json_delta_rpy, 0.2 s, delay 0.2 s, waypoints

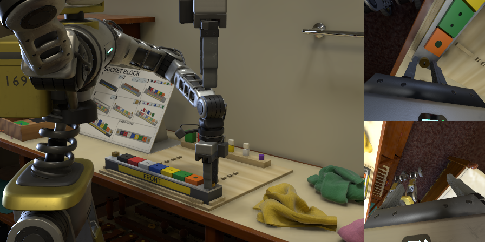R 313 -345 1229, 0 0 -100, 0 -100 0, 110. L 348 196 845, 0 0 -100, 40 91 0, 34. Base. Camera 273 -1180 1361, 0 97 -24, 100 0 0

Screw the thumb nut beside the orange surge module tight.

{"left": {"position": {"x": -0.4, "y": 0.0, "z": 0.4}, "rotation": {"roll": 0.0, "pitch": 0.0, "yaw": -0.1}, "grip": 0.15}}
